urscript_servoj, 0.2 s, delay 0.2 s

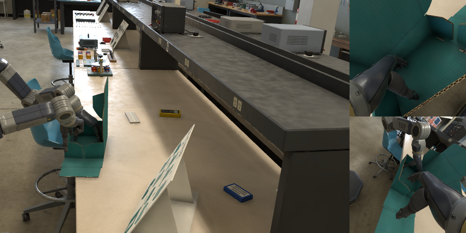R joints 86 67 -82 99 109 -77 -62, 399 -275 985, 6 16 -99, 32 93 17, 96, tips 15 -12 123, 24 106 124, 6 106 126, -10 40 66, -21 39 60. L joints -1 42 -54 85 14 -81 36, 496 -75 899, -4 2 -100, -93 36 4, 94, tips 15 8 124, 21 -101 126, 4 -101 125, -12 -101 121, -28 -99 105. Torso joints 607. Base. Camera 279 -1758 1623, 33 88 -33, 94 -33 7
servoj([1.5006, 1.1682, -1.4376, 1.7365, 1.8964, -1.3483, -1.0784]) # right
rq_move(0) # right
set_thumb([0.015, -0.012, 0.123]) # right
set_index([0.024, 0.106, 0.124]) # right
set_middle([0.006, 0.106, 0.126]) # right
set_ring([-0.010, 0.040, 0.066]) # right
set_little([-0.021, 0.039, 0.060]) # right
servoj([-0.0238, 0.7372, -0.9394, 1.4772, 0.2435, -1.4217, 0.6364]) # left
rq_move(6) # left
set_thumb([0.015, 0.008, 0.124]) # left
set_index([0.021, -0.101, 0.126]) # left
set_middle([0.004, -0.101, 0.125]) # left
set_ring([-0.012, -0.101, 0.121]) # left
set_little([-0.028, -0.099, 0.105]) # left
set_torso([0.607])
set_base([0.000, 0.000, 0.0000])

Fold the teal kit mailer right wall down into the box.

servoj([1.8152, 0.9887, -1.4513, 1.6446, 1.9994, -1.5161, -1.3836]) # right
set_middle([0.006, 0.107, 0.126]) # right
set_little([-0.021, 0.039, 0.059]) # right
servoj([-0.0356, 0.7457, -0.9301, 1.4269, 0.2895, -1.4311, 0.6193]) # left
rq_move(1) # left
set_middle([0.005, -0.105, 0.127]) # left
set_torso([0.606])
set_base([0.000, 0.000, 0.0002])
